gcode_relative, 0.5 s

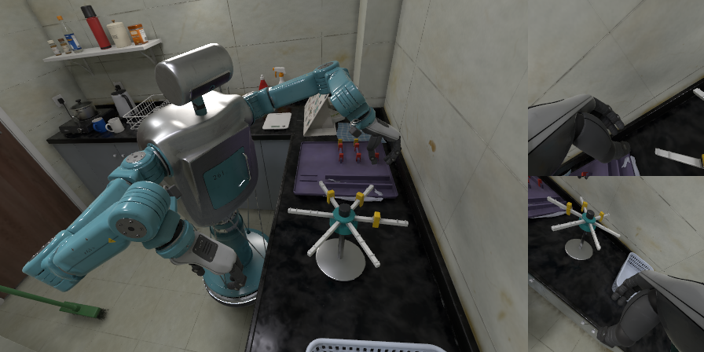R 490 -309 312, -24 -9 -97, 84 47 -26, 52, tips 15 14 124, 21 80 125, 4 80 125. L 607 239 301, 3 -1 -100, -76 -66 -1, 23, tips 15 -28 124, 24 -66 126, 6 -66 125. Base. Camera 782 -398 766, -58 53 -62, 75 65 -14

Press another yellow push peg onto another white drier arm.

T1 G91 G1 X0.0 Y0.0 Z0.0 A0.0 B0.0 C0.0 S51.9
T2 G91 G1 X-54.4 Y138.2 Z-0.3 A0.5 B0.2 C18.3 S22.5
